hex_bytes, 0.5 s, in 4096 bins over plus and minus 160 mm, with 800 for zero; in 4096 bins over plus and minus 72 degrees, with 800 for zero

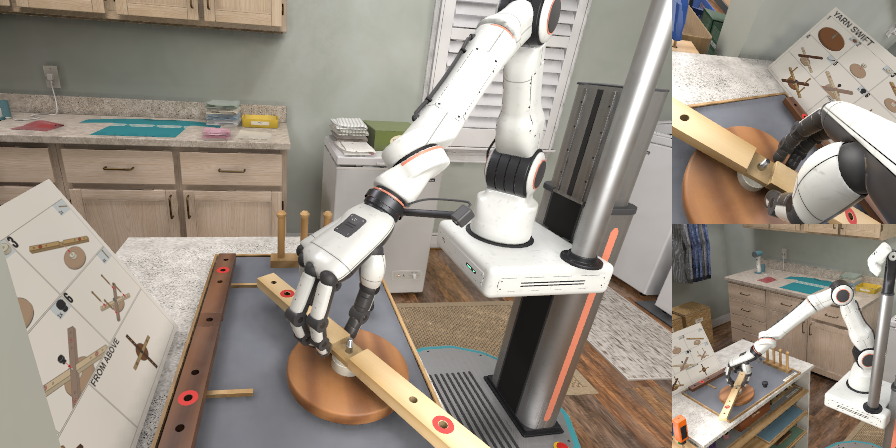R 25 382 490, -5 100 -6, -79 -8 -60, 39, tips 21 39 176, 34 99 178, 9 100 177, -14 61 79, -32 59 72. Camera 448, 2 39 92, 100 -6 0

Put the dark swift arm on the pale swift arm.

7FF8008008008008009E580C7C98008008038008017FA8018037CC8868127D8873
